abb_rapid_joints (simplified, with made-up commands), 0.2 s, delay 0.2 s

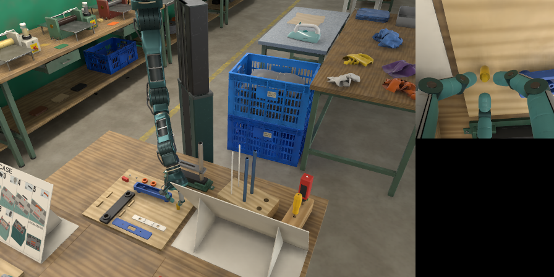R joints -79 22 50 17 -35 153, 152 464 72, 0 0 -100, 8 -100 0, 28, tips 0 -22 152, 19 11 153, -19 11 152. Torso joints 783. Base. Camera 431 1498 1166, -31 -75 -59, -92 39 -2
MoveAbsJ [-78.9,22.3,50.1,17.5,-34.7,153.5], v10, fine, tool0;
g_MoveTo 27.6;
Set_thumb [0.0,-21.8,152.3];
Set_index [19.2,11.1,152.8];
Set_middle [-19.3,11.2,152.4];
Set_torso [783.2];
Set_base [0.0,0.0,0.0];

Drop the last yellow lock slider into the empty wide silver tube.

MoveAbsJ [-78.7,26.6,35.9,23.7,-25.4,146.3], v300, fine, tool0;
g_MoveTo 27.8;
Set_thumb [0.0,-22.7,152.3];
Set_index [19.3,10.7,152.8];
Set_middle [-19.7,11.5,152.4];
Set_base [-0.1,0.0,0.0];
